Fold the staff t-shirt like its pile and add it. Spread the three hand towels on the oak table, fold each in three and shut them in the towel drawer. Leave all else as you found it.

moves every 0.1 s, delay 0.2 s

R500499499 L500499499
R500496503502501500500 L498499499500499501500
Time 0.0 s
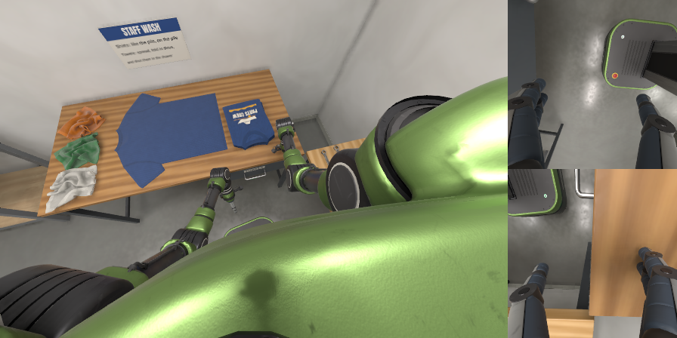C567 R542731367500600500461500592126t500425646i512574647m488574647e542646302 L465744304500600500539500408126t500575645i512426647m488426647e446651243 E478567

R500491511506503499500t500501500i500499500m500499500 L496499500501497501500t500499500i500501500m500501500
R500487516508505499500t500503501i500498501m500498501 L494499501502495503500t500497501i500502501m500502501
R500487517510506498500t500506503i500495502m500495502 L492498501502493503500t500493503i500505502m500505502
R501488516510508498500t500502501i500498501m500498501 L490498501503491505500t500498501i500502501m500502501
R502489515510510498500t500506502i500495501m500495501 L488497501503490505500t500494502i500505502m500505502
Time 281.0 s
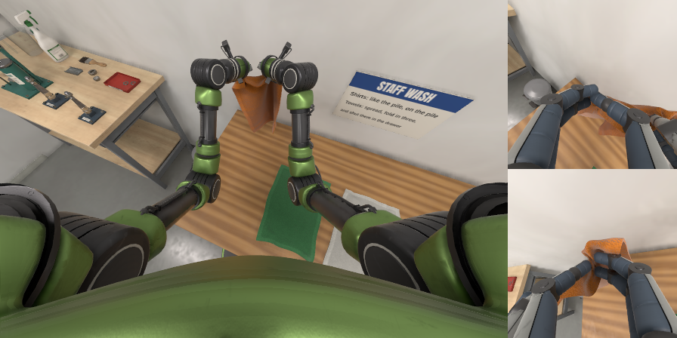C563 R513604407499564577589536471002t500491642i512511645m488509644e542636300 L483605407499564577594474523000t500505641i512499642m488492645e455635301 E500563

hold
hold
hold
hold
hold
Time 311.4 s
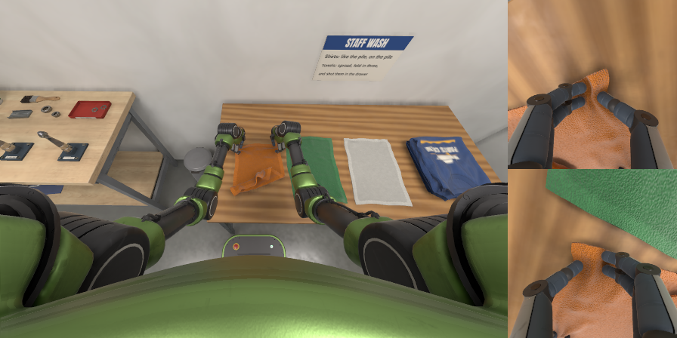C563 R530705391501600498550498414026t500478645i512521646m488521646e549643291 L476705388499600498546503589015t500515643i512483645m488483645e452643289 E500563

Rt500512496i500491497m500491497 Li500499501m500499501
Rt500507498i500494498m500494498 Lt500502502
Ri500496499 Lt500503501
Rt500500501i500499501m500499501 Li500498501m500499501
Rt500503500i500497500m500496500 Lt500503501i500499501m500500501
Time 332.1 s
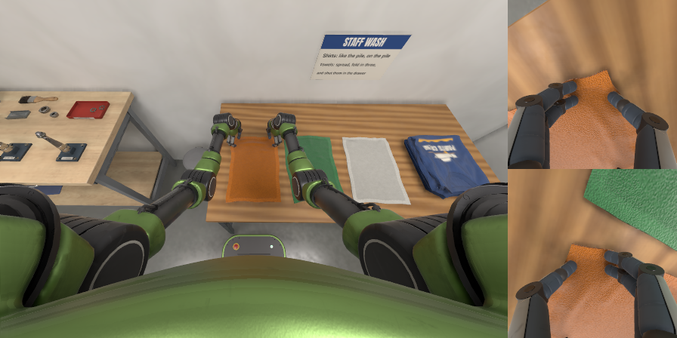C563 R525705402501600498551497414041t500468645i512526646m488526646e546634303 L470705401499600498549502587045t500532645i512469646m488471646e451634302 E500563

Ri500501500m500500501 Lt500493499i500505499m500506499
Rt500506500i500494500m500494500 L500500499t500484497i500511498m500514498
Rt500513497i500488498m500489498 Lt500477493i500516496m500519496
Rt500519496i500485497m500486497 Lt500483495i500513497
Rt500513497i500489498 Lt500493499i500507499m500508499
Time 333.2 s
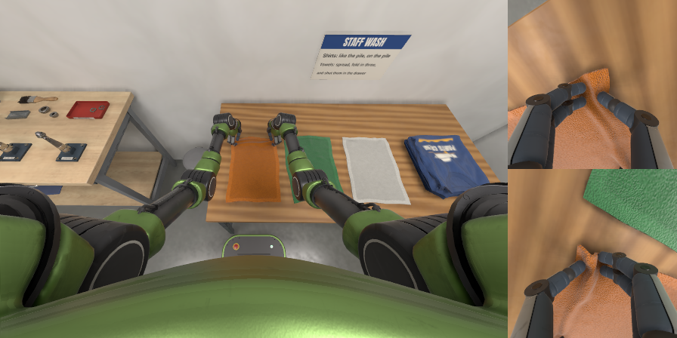C563 R526705401501600497551497414019t500481644i512516645m488517645e546634303 L470705401499600498549503587016t500516643i512482645m488484645e451634302 E500563

Rt500498501i500501501m500501501
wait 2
R500494499 L499494499t500502501m500499501
R500488499 L499488499
R500481499 L500481499
R500477499 L500477499t500504500i500496500m500495500
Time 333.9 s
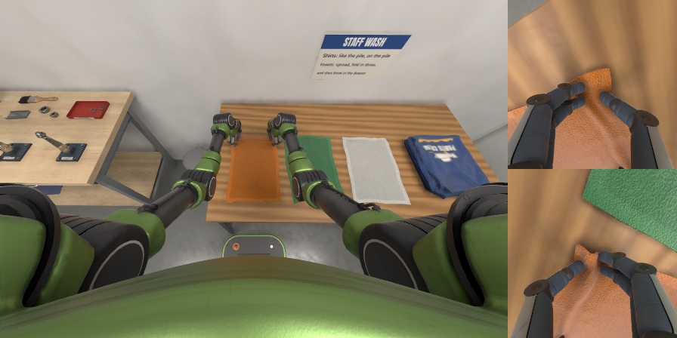C563 R526705401501600497551497414022t500479645i512518646m488518646e546635302 L470705401499600498549503587020t500519645i512481646m488483646e451634302 E500563

R500477499t500492500i500510500m500509500 L500477498t500512500i500488500m500487500
R500480498t500490500i500513500m500512500 L500480498m500488500
R500487498 L500487499
L500493499
R500497499 L500497499
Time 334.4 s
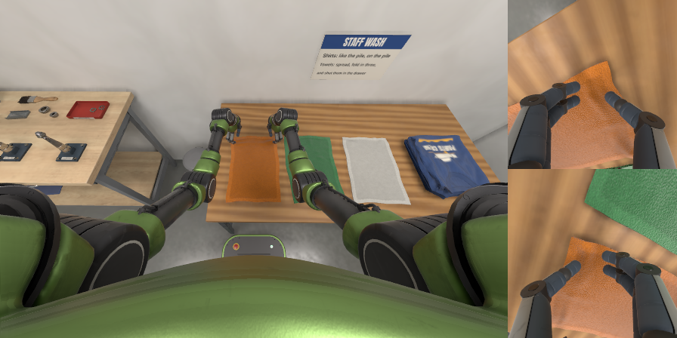C563 R526696401501600498551497414035t500472645i512525646m488525646e546635301 L470697401499600498549502587040t500529645i512472646m488473647e451635300 E500563

hold
hold
hold
R498505500500501500500 L501505499500499500500t500499500i500501500
R496511501500502500500 L502511500500498500500i500500501m500501500
R494518502500504500500t500503500i500497500m500497500 L503518500500497500500t500496499i500502500m500504499
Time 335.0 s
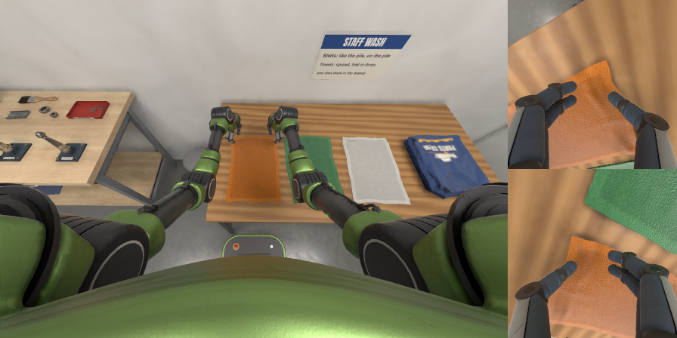C563 R526695401501600497551497414045t500469645i512531646m488530646e546635301 L470695401499600498549503587046t500532645i512469646m488469647e451635300 E500563

R493521503500505500500t500499500i500500501m500500501 L503521501500496500500t500499500i500501500m500501500
R493521503500505500500t500503500i500497500m500497500 L503521501500496500500
R494519502t500499501i500501500m500501500 L503519500501496500500
R496514500501502500500 L502514499
R498508499t500499500i500499500m500499500 L501509499m500501500
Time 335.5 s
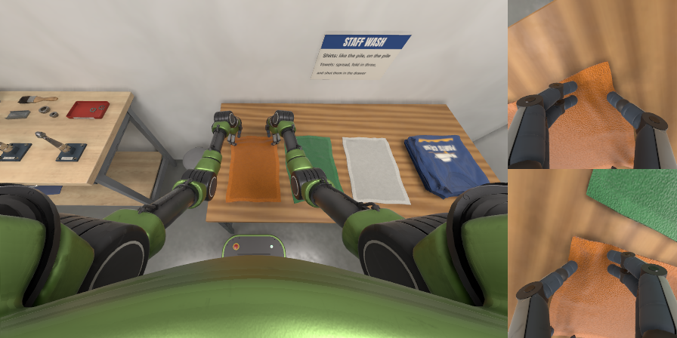C563 R523703403501600497546497411042t500470645i512529647m488529647e545634303 L471703401499600497544503590043t500530645i512470647m488471647e452634302 E500563

R499504498t500504499i500496499m500496499 L500504498t500496499i500503499m500504499
R499504497t500509498i500491498m500491498 L500504497t500490498i500509498m500509498
R499503497t500518495i500486497m500486497 L501504496t500481494i500515496m500515496
R499503497t500523492i500481495m500481495 L501503496t500477492i500519495m500519495
R499502496t500518493i500484496m500484496 Lt500482493i500515496m500516495
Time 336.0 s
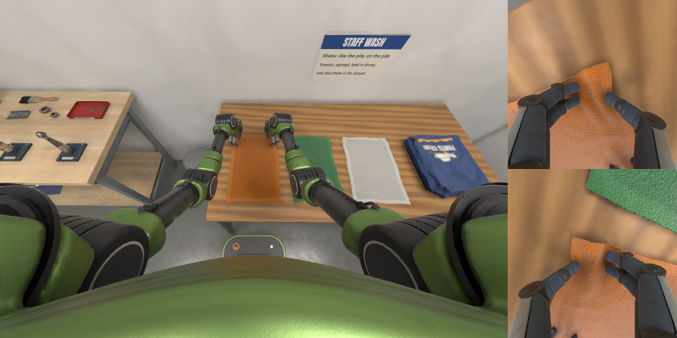C563 R522705403501600498545498411032t500476644i512524645m488524645e544633305 L472705402499600498543502590031t500524644i512475645m488476645e452634303 E500563

R499500496t500509498i500490498m500490498 L500500496t500491498i500509499m500510498
R500499496t500501502i500497501m500497501 L500499496t500500503i500502502m500504501
R500500496t500499502i500499501m500499501 L501499496t500502503i500499502m500501501
R499500495t500497502i500502501m500501501 L501500496t500505503i500497502m500498501
Rt500494503i500505502m500504502 L501501496t500508504i500494503m500495502
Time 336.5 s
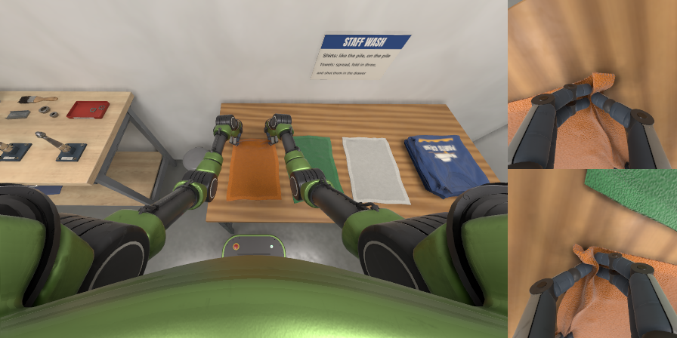C563 R522706402501600498545498411003t500491641i512511643m488511644e544634303 L472706400499600498543502590000t500507640i512491643m488490643e452635301 E500563

R499501496t500492504i500507503m500507503 L501501496t500510505i500493503m500493503
R500501496m500505502 L501501495i500495503
R500502495t500500501i500501501m500500501 Lt500501501i500499501m500499501
R499502495t500507498i500495499m500494499 L501503495t500495498i500505499m500505499
Rt500515493i500489496m500488496 L501503496499500500500t500488495i500510497m500510497
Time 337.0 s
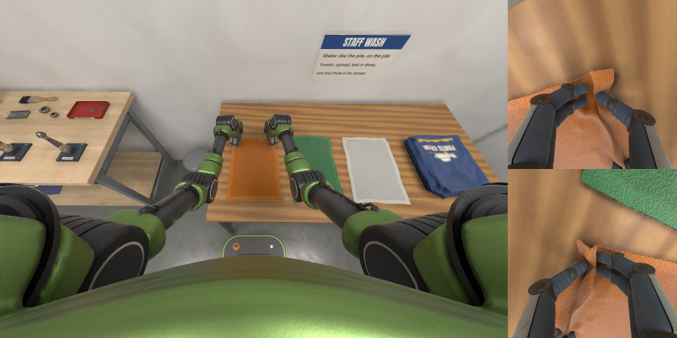C563 R522705401501600498545498411013t500484644i512514645m488514645e544635303 L473705400499600498543502590012t500514644i512486645m488485645e452635300 E500563

R499502496t500520490i500485494m500484493 L501503495t500483491i500514494m500515494
Ri500486495m500486494 Lt500484492i500514494m500514494
R499501496t500516492 L501501496t500486493m500513495
L501501496
R499501495 L501501496t500486493
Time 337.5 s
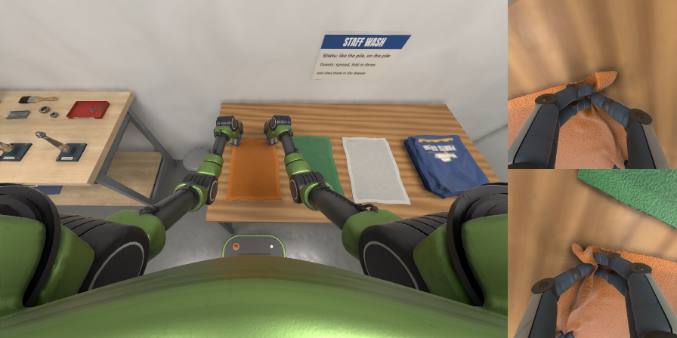C563 R521706400501600498545498411001t500491642i512509644m488508644e544635301 L473706399499600498543502590000t500506640i512493643m488492644e452636299 E500563

Rt500517492 L501501496i500512495
hold
Rm500487494 Lm500513494
Ri500487494m500486494 Lt500485493
Rt500517491
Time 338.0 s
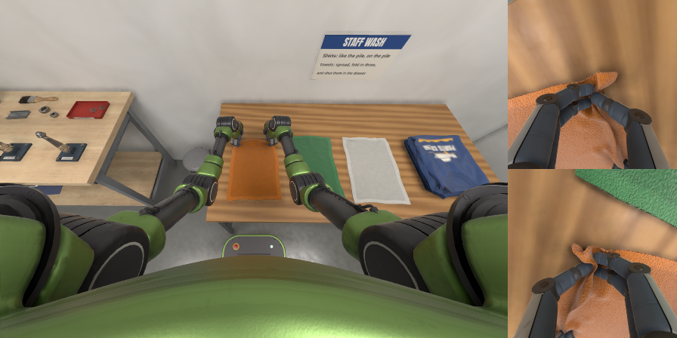C563 R521706399501600498545498411000t500491642i512509644m488508644e544636300 L473706398499600498543502590000t500506641i512493644m488492644e453637298 E500563

hold
Li500513494
Lt500485492
Lm500514494
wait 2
R500496498 L499497498
R501491498 L499492497
R501485496501499501500 L498485497501501500500
R501479495502499501500 L497479497502501499500
R501474490503498501500 L497474493503502499500
R501471486503498500500 L497471489503502499500
R501472480503498500500 L498472482503502500500
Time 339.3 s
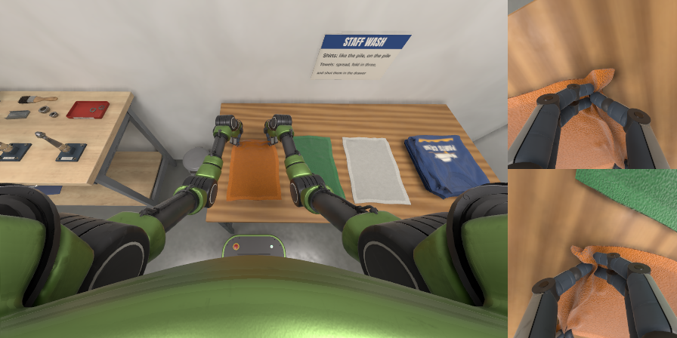C563 R521702398500600499546499411000t500491642i512509644m488508644e544638298 L473702397499600498543502590000t500506641i512494644m488493645e452638296 E500563

R501475474503498500500 L498475475504502500500
R501482469504498500500 L499482469504502500500
R501487466505498500500 L499487465505502500500
R501493464505499500500 L500493463505501500500
R501497463505499500500 L500497462505501500500
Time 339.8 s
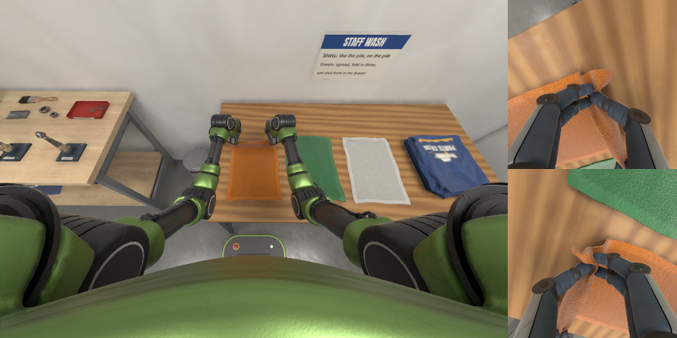C563 R522691390500600504548503412000t500491642i512509644m488508644e546644288 L472692390500600504546497589000t500506641i512494644m488493645e450644287 E500563

R500503463505498500500 L500503463505502500500
R500508464505498500500 L500508464505502500500
R500513466504498500500 L500513467504502501500
R500516469504499500500 L500516470504501501500
R500518474504499500500 L500518475503501500500
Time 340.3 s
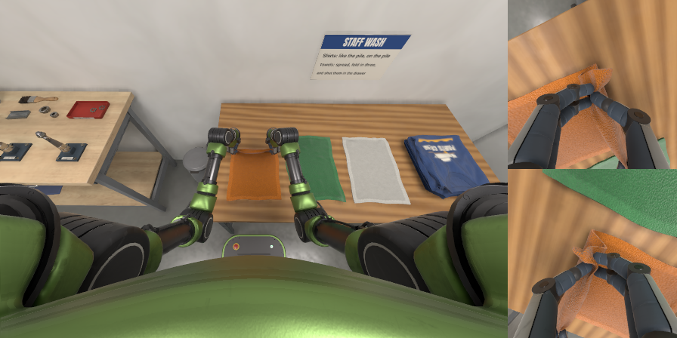C563 R522691376500599511550510414000t500491642i512509644m488508644e549650271 L472691376500599511548490587000t500506641i512494644m488493644e448651270 E500563

R500519479503499500500 L500519479503501500500
R500517485502498500500 L500516484
R500514489502499500500 L500514488502501500500
R500509493
hold
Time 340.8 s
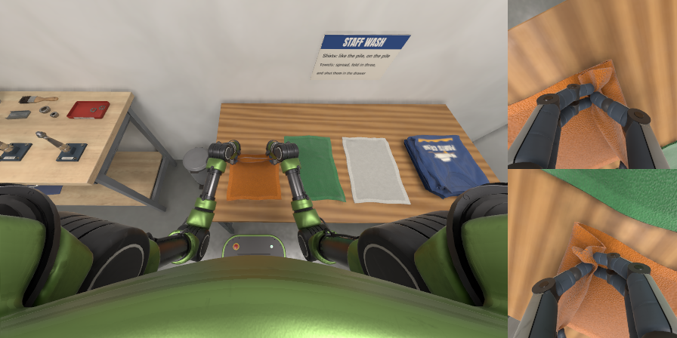C563 R522698366500599516552514416000t500491642i512509644m488508644e551653259 L472698366500599516549486586000t500506641i512494644m488493644e446653257 E500563

hold
L500500499
hold
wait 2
R500500499497500499500 L500500499498500501500
R500501499495500499500 L500501499495500501500
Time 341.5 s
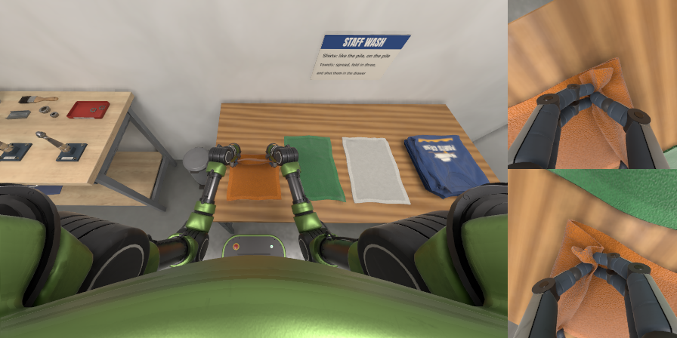C563 R522700365500598517552515416000t500491642i512509644m488508644e552653256 L472700364500599517550485585000t500506641i512494644m488493644e446653255 E500563

R500502500491499498500 L500502500491500502500
R500503500489500498500 L500503500489500502500
R500504500487500497500 L500504500487500502500
R500504500487500497500 L500504500487500502500
R500503499488500498500 L500504499488500502500t500485492
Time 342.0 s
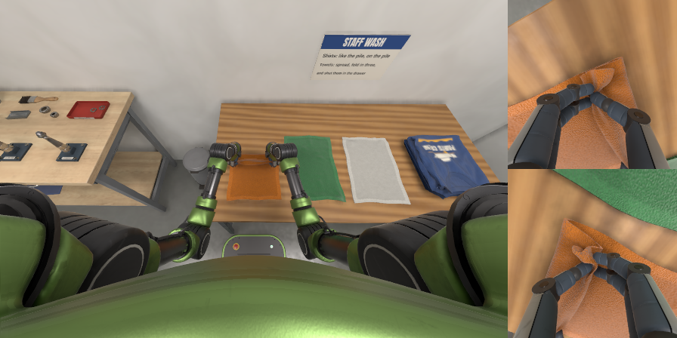C563 R522701365502600507553505415000t500491642i512509644m488508644e551653261 L472701364498600507550495586000t500506641i512494644m488493645e447653260 E500563

R500502499490500498500 L500503499490501502500t500486493i500512495m500512494
R500501499494500499500 Lt500489495i500510496m500510495
Rt500514493i500489496m500488495 Lt500490496i500509497m500509496
Rt500510496i500492498m500492497 Lt500494498i500505498m500506498
Rt500508497i500494498m500493497 L500500498t500504502i500497501m500497501
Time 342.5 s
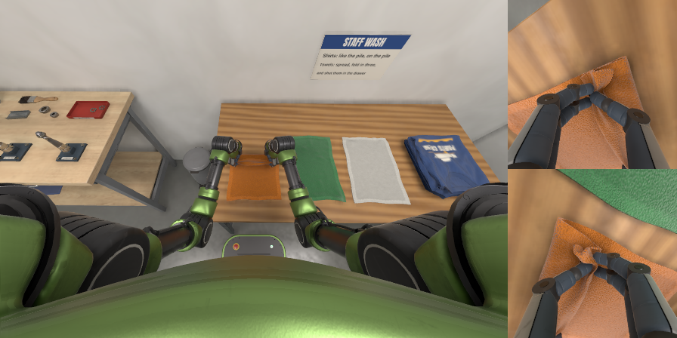C563 R522703364505600493553491415000t500491642i512509644m488508645e549651269 L472703364496600493551508586000t500506641i512494644m488493645e448651268 E500563

Rt500505499i500497499m500497499 L499500497t500511504i500491502m500492502
R501500498t500497502i500503501m500504501 L499500496t500511504i500491502m500491502
R502500497t500490503i500509502m500510502 L498500496t500514503i500488502m500491501
R502500496 L498500496i500491501m500496500
R502499496t500487502i500509501m500510501 L498500496t500513501i500489500m500494500
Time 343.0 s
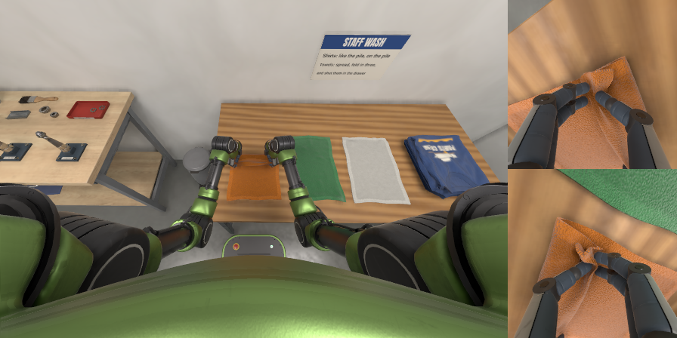C563 R522703364505600493553491416005t500489644i512511645m488511646e549651269 L472703363496600493551509586011t500514645i512486646m488486647e448651268 E500563

R502499496i500504500m500504500 L498500496t500510500i500496500m500496500
R502499496t500488501i500506500m500506500 L498500496t500511500i500497500m500494500
R502500496t500490500 L498500496t500509500
R502500493t500492500 L499500493t500506500
R501500490 L499500490
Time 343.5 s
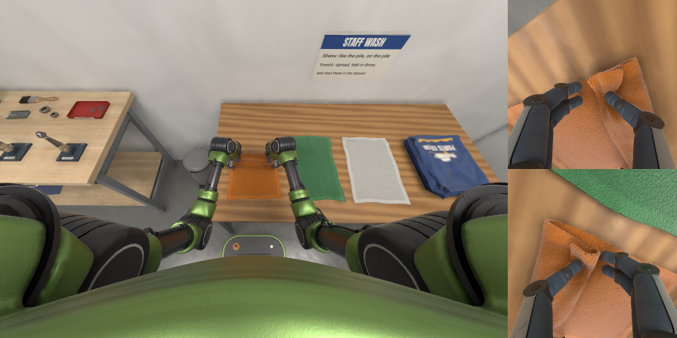C563 R523703363505600493553491415030t500474646i512522647m488522647e549651268 L471703362496600493551508586034t500528645i512476647m488478647e448651266 E500563

R501500485t500498500 L499500485t500501500
R501500480t500501500 L499500480t500498500
R501500475t500502500 L499501474t500496500
R501500471t500504500 L499500471t500495500
R501500470t500504500 L499500469t500494499i500506499m500506499
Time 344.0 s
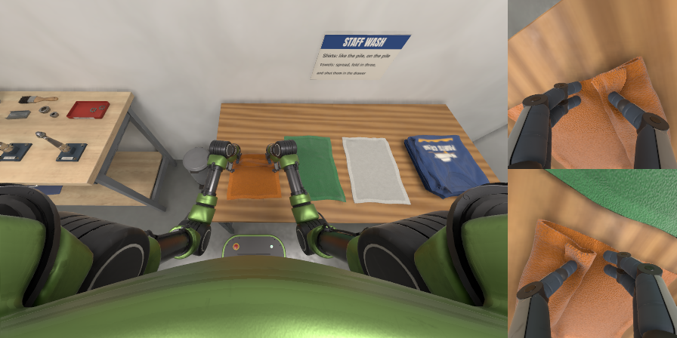C563 R524703359505600493553491415038t500469646i512524647m488524647e550652264 L471703358496600493551508586039t500532645i512476647m488476647e447652262 E500563

R501500470t500504500 L499500469t500486496i500513496m500513497
R502499470t500504500 L499499469t500482494i500517495m500516495
R502497471 L499497471t500489497i500511497m500510497
R501492474t500503500 L499491474t500497500i500504500m500503500
R500486478 L499485478t500503502i500500502m500499502
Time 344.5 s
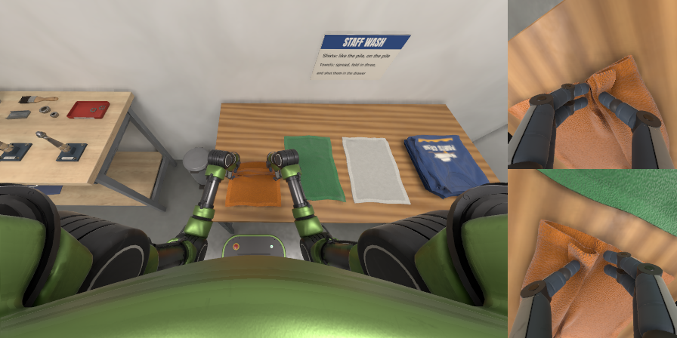C563 R524702346505600493553492415033t500474646i512524647m488524647e552654253 L470703345496600493551508586009t500515641i512489643m488489643e445654251 E500563

R500481484 L500481484t500504502i500498502m500498502
R500478489t500499500 L500479489t500504503
R500480494t500499500 L500480494t500503502i500498501m500499501
R500483497 L500484496t500508502i500486502m500487502
L500490498
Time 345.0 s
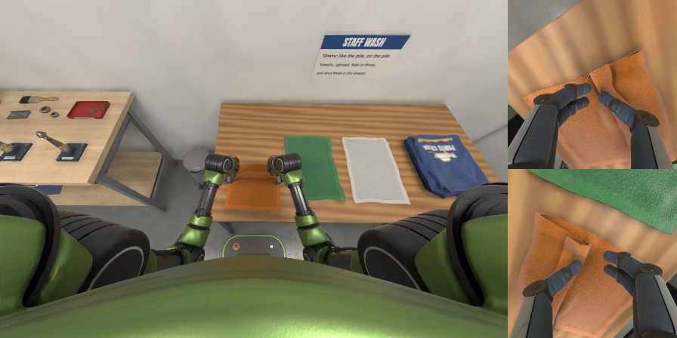C563 R525696339505600493553491415031t500476646i512524647m488524647e554654246 L470696338496600493551508586012t500518644i512490645m488489645e443654244 E500563

R500494499 L500494499t500505501
hold
hold
hold
hold
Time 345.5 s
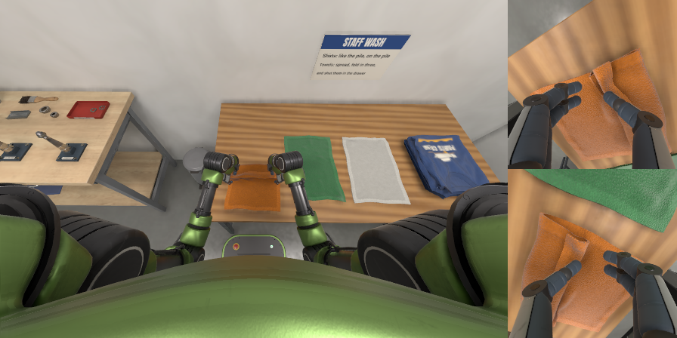C563 R525693338505600493553491415032t500475646i512524647m488524647e554654246 L470693337496600493551509586032t500525646i512476647m488476647e443654244 E500563

hold
hold
R500500499
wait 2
R499500504i500499500m500499500 L503500502500499500500t500499500i500501500m500501500
R498500508499500500500t500501500 L508500506499499500500
R495501515499501500500t500504499i500497499m500496499 L513501511499499501500t500495499i500504499m500504499
R494503519499501499500t500503500i500497500m500497500 L517502515499499501500t500497500i500503500m500503500
R493505521499502499500t500505499i500496499m500496499 L519504516499499501500t500495499i500504499m500504499
R493506520498502499500t500502500i500498500m500498500 L519505517498498501500t500498500i500502500m500502500
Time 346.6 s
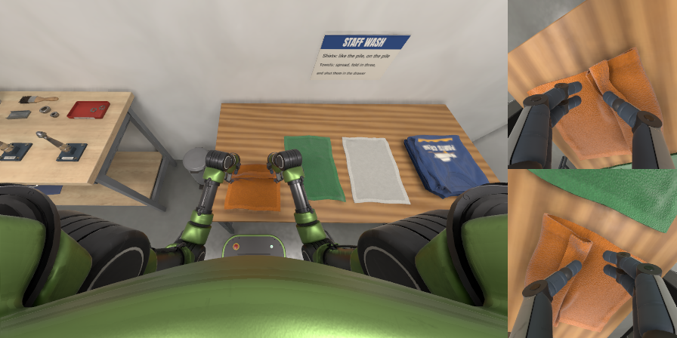C563 R524693341505600492553490415029t500476645i512523646m488523647e554654249 L472693339495600492550509586029t500523646i512477647m488477647e444654247 E500563

R493507518498502499500t500504499i500497499m500497499 L518507515t500496499i500503499m500503499
R494508516t500508497i500494498m500493498 L516508513498498501500t500499500i500502500m500502500
R495510512499501499500t500501500i500499500m500499500 L512510510t500497499i500502499
R496512509499501499500t500505499i500496500m500496500 L509511509499499501500t500501501i500500501
R496515507t500498501i500502501m500501501 L506515506t500497500i500502500m500502500
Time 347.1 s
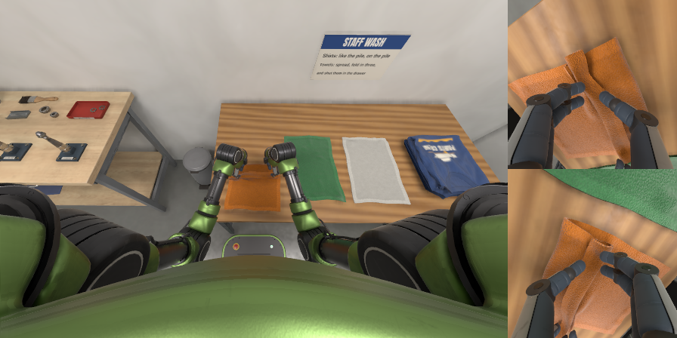C563 R521696349506599489550487414018t500483644i512518645m488517646e551653258 L479696346494599489548513587020t500518645i512482646m488482646e447653256 E500563

R497516505500501500500t500497502i500501501m500502501 L504517505500499500500t500493498i500505499m500505499
R498515503 L502516503t500501500i500500501m500500501
R499513500t500495501i500503501m500504501 L501514502t500506501i500496501m500496501
R500508498501500500500m500503500 L500508499501500499500
R501504497502500501500t500496500i500504500m500504500 L499504497502500499500t500505501i500496500m500496500
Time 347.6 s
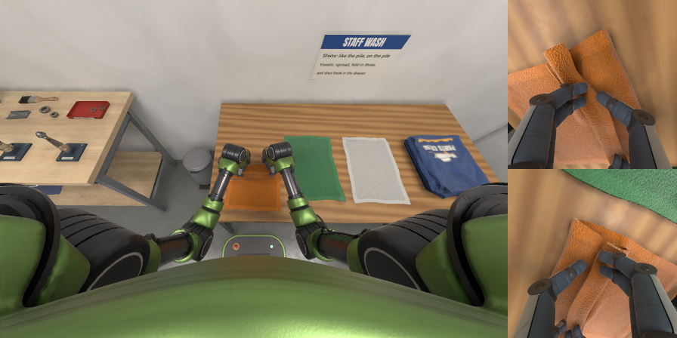C563 R520702352507599488549486414018t500482645i512518646m488517646e550653261 L482702349493599488547514587013t500514644i512485646m488485646e449653259 E500563

R501502496502500501500t500494500i500505500m500505500 L498502495502500499500t500506501i500494500m500494500
R502502495502500501500t500493500i500506500m500507500 L497501495502500499500t500507500i500493500m500493500
R502501495502500501500t500490501i500508501m500509501 L497501495502500499500t500509500i500490500m500491500
R502501495t500490501i500509501m500510501 L497501495t500509501i500491501m500492501
R502501495501500501500t500489501i500510501m500511501 L498501495502500499500t500511501i500489501m500490501
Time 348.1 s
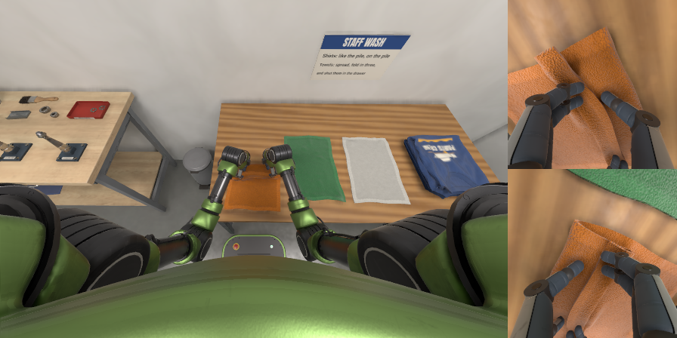C563 R520704352506599490549488414026t500478644i512521646m488521646e550653260 L482704349495599490547511588026t500522645i512479646m488479646e448653258 E500563

R502501495501500501500t500488501i500511501m500511501 L498501496t500512501i500489501m500488501
R503501495t500488501i500511501m500510501 L498501496t500512500i500489500m500488500
R503502495501500500500t500487500i500512500m500511500 L497501495501500499500t500512500i500489500m500487500
R503502496501500500500 L497501495t500511500i500490500m500489500
R502502496502500500500t500489500i500510499m500508499 L497501495t500512500i500489500m500489500
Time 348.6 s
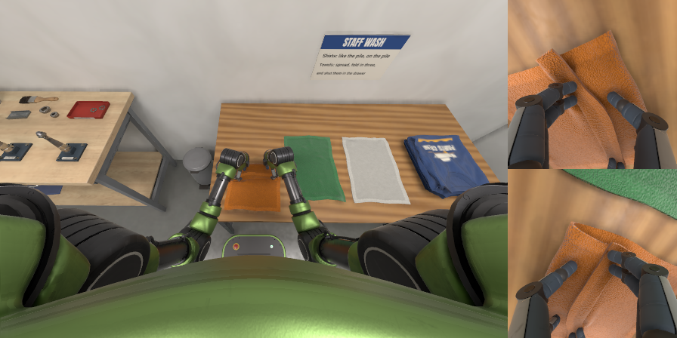C563 R520704350504600492549491413047t500468645i512531647m488532647e551653257 L481704348496600492547509588045t500531645i512469646m488470646e447653255 E500563

R502501496t500491501m500505500 L498501496501500500500i500491501m500496501
R502501496t500493501i500506500m500504500 L498501496t500507501i500493501m500498501
R502501496t500500501i500498501m500497501 L498501496501500500500t500500501i500499501m500503501
R502501496500500501500t500502500i500498501m500498500 L498501495501500499500i500500501m500501500
R503501495m500498500 L498501495
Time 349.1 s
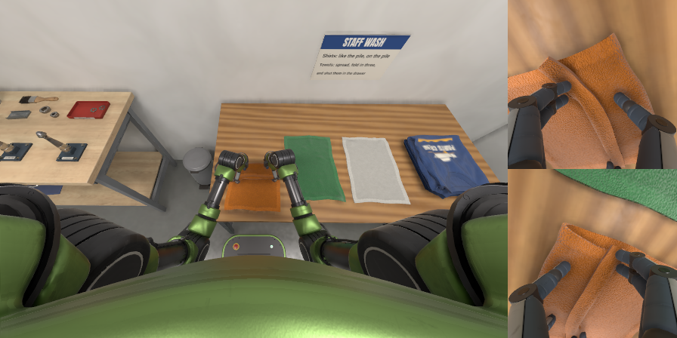C563 R521704349504600494549493413066t500459645i512541646m488543646e552654255 L480704346496600494547508588064t500541645i512462646m488457647e446654253 E500563

R503501495t500499500i500502500m500501500 L498501494t500503500i500495501m500499500
R503501494500500500500t500497500i500504500m500502500 L498501494t500505500i500493501m500498500
R503501494t500496500i500505500m500503500 L498501494i500492501m500499500
Rt500495500i500507500m500504500 L498501495t500507500i500487501m500496500
R502501495500500500500t500495500i500507500 L498502495501500500500t500507500i500485500m500497500
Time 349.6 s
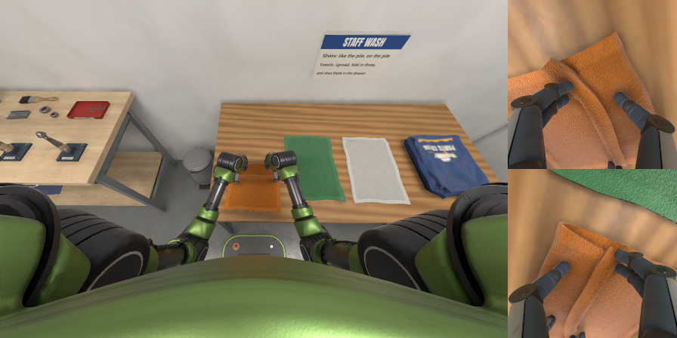C563 R522704348503600494549494413065t500458645i512539646m488541647e552654252 L480704345497600494547506588062t500540645i512465646m488458647e446654251 E500563

Ri500507500 L498502496t500507500i500484500
Lt500507500i500485500
Ri500500501 Li500486500
Rt500499501i500498500 Lt500506500
Rt500500501i500497500 Li500489500
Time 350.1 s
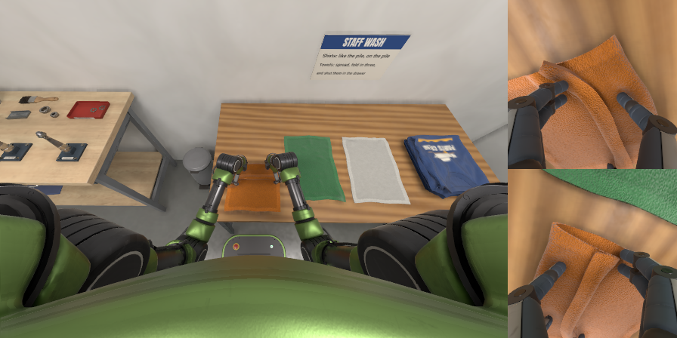C563 R523704346503600495549494413077t500452645i512548646m488545647e553654251 L479704344497600495547506588071t500545646i512458646m488455647e445654249 E500563

hold
Lt500506500i500489500m500499500
R500500499 L499501498500501499500t500509499i500487499m500497500
R500498499t500501500 L498501497499503500500t500508499i500489499m500499500
R500495499 L497501497499504500500t500512499i500485499m500495500
R500492499 L497500496t500508499i500499500
R500490499 L498499496498501501500t500509499i500503500m500494499
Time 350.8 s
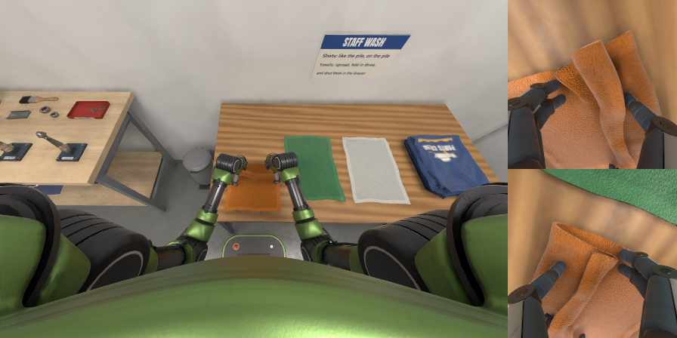C563 R523704346503600495549494413076t500452646i512546647m488545647e553654251 L479704343497600495549506587086t500552645i512444646m488453647e445654249 E500563

R500488499i500499500m500499500 L498499496t500507500m500495500
R500490499 L498499496498500501500t500506500i500501501m500495500
R499492500500499500500t500512499i500491500m500491500 L498499496498500501500i500500501
R496495502499499499500t500503500i500496500m500496500 L498499496497500502500t500504500i500497501m500496500
R491496503t500505500i500495500m500494500 L499498497497500502500i500498500m500496500
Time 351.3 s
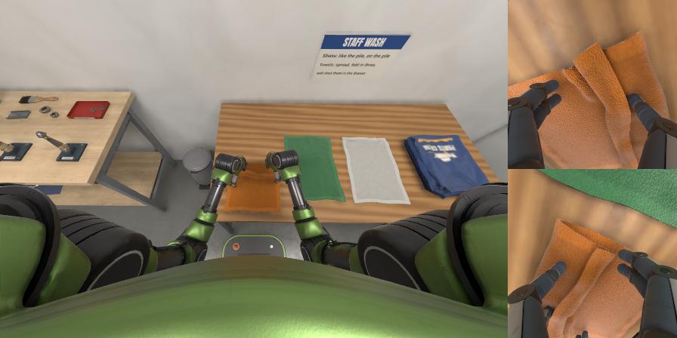C563 R523700346503600495549494413074t500453646i512545647m488544647e553654251 L478704342496600493550508586100t500562645i512444646m488446647e445654249 E500563

R487497505498499499500t500505500i500490500m500495500 L499498497497500502500t500503500i500496500m500495500
R485498506498498499500t500509500i500489500m500494500 L498498497497500502500
R484498506498498498500t500512500i500488500m500488500 L498498497497500502500t500503501i500495500m500495500
R485498506498498498500t500503500i500498500m500498500 L498498496497500502500t500501501i500497500m500497500
R488499504498499499500t500509498i500493499m500492499 L499498497497500502500t500502501i500495500m500495500
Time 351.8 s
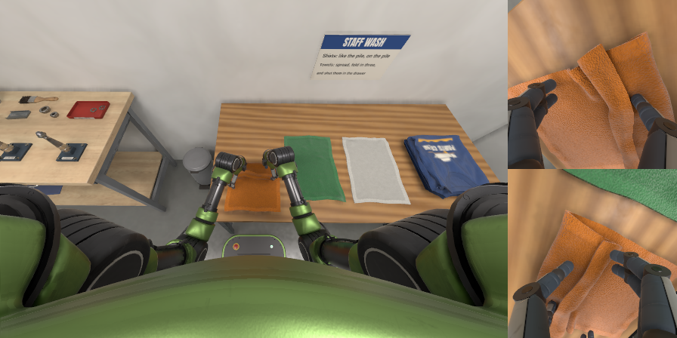C563 R519699348504600493551491414051t500465646i512532647m488535647e551654255 L477703341494599489550512586110t500568644i512440647m488440647e445654250 E500563

R492500503498499499500t500505500i500496500m500496500 L498498496497500502500
R496503501i500495500m500495500 L499499497497500502500t500499501
R498506500t500504500i500496500m500496500
R499507499t500504500i500496500m500495500 Lt500496501
R500506499t500501500i500499500m500498500 Lt500495501
